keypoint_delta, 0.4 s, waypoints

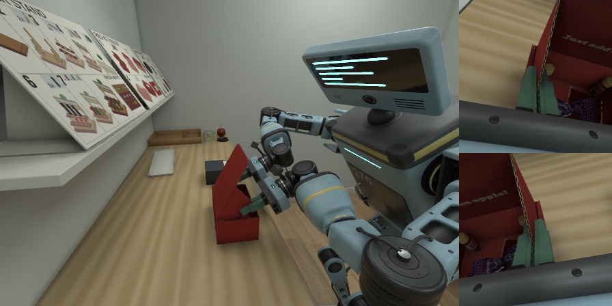R 8 369 681, -90 43 -12, -13 1 99, 1. L 38 370 503, -89 44 -16, -19 -2 98, 1. Base. Camera 478, -1 35 93, 100 1 0

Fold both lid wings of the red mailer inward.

R502499501503502484498502513 L499500500501503504503503495 B500500500
